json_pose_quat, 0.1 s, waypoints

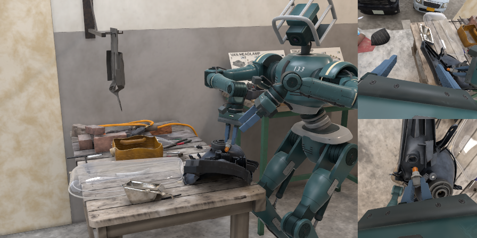R 470 60 197, 14 -1 -99, 54 -84 8, 17. L 561 261 331, 59 -40 -70, -58 -82 -2, 102. Base. Camera 1352 1289 694, -45 -85 -26, -88 47 -2
{"right": {"position": [0.470, 0.060, 0.197], "rotation": [0.024, 0.956, 0.286, 0.065], "gripper": 0.017}, "left": {"position": [0.561, 0.261, 0.331], "rotation": [0.109, 0.877, -0.282, 0.372], "gripper": 0.102}, "base": [0.000, 0.000, 0.000]}

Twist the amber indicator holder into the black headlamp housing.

{"right": {"position": [0.471, 0.061, 0.183], "rotation": [0.023, 0.956, 0.286, 0.066], "gripper": 0.000}, "left": {"position": [0.561, 0.260, 0.331]}}
